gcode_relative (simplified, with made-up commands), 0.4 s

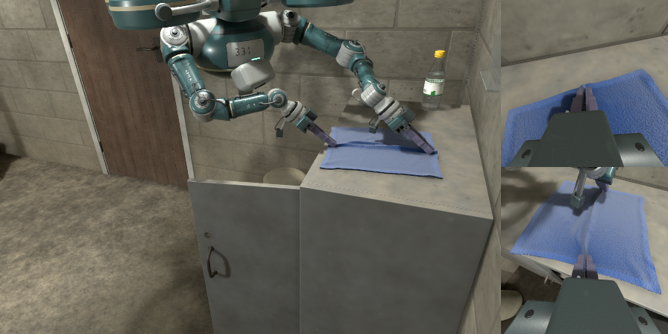R 341 195 917, 34 67 -66, 89 -46 -1, 3. L 514 417 917, 61 47 -64, 61 -80 0, 4. Camera 1237 -397 1435, -82 29 -49, 36 93 -7

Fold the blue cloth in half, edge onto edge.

T1 G91 G1 X13.4 Y-4.3 Z51.6 A0.5 B-0.9 C1.0 S0.0
T2 G91 G1 X-3.7 Y1.1 Z52.1 A-0.8 B-0.6 C0.9 S5.3
